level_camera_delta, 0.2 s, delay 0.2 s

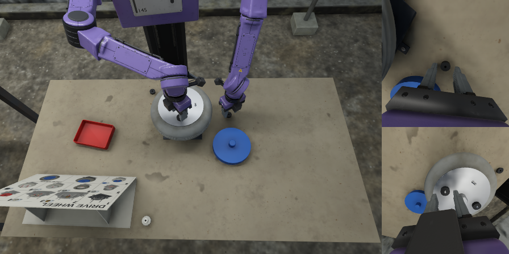R -67 757 409, 0 100 0, -62 0 79, 40. L 138 915 494, 0 100 0, 88 0 48, 41. Base. Camera 957, -3 91 42, 100 3 0

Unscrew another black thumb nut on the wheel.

R500514500 L503490503500502500500 B500500500
